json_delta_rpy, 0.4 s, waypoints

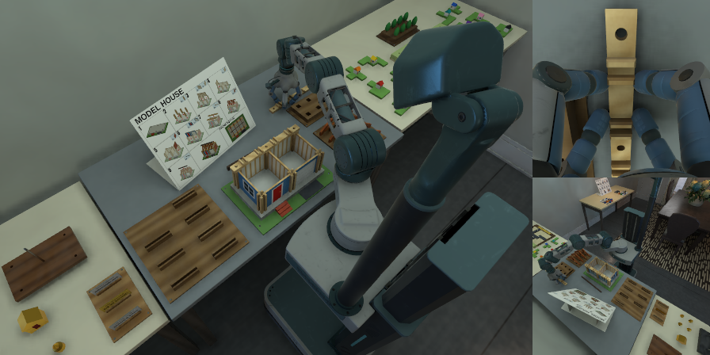R 685 -287 819, 0 0 -100, 73 -68 0, 38, tips 0 -29 158, 28 0 158, 0 28 158, -29 0 158. Base. Camera -103 470 1819, 44 -36 -82, -64 -77 0

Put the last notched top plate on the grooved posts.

{"arm": {"position": {"x": -0.1, "y": -0.2, "z": -0.3}, "grip": 0.11, "thumb": {"thumb_x": 0.0, "thumb_y": 20.9, "thumb_z": -10.4}, "index": {"index_x": -31.4, "index_y": 0.0, "index_z": -17.4}, "middle": {"middle_x": 0.0, "middle_y": -31.5, "middle_z": -16.8}, "ring": {"ring_x": 31.0, "ring_y": 0.0, "ring_z": -16.8}}, "base": {"forward": 0.1, "left": 0.0, "turn_left": 0.0}}
